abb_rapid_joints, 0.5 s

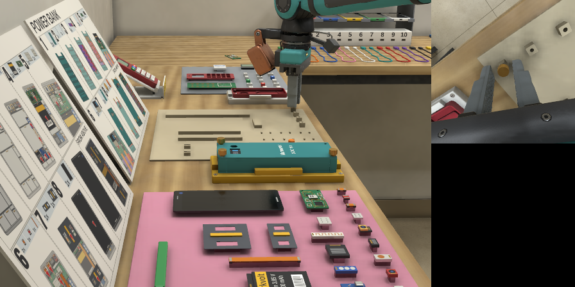R joints 43 28 73 0 79 -35, 699 -595 851, 0 0 -100, 14 99 0, 24. Camera 606 818 1208, 18 -93 -31, -98 -19 1
MoveAbsJ [43.0,28.3,72.9,-0.1,78.6,-34.7], vmax, fine, tool0;
g_MoveTo 24.3;

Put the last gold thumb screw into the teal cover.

MoveAbsJ [43.0,28.1,73.3,0.2,77.9,-34.8], vmax, fine, tool0;
g_MoveTo 0.3;
